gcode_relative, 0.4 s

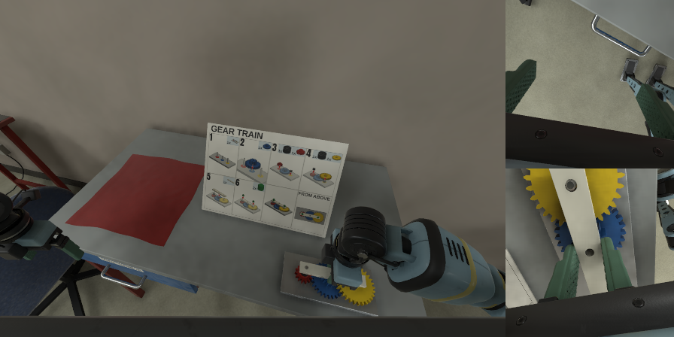R 304 -200 871, 0 0 -100, -97 23 0, 25. L 334 493 909, -1 0 -100, 0 -100 0, 110. Base. Head 0 45. Camera 117 0 1428, 71 0 -71, 0 -100 0

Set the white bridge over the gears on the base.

T1 G91 G1 X0.1 Y-0.2 Z-8.1 A0.0 B0.0 C0.0 S0.3
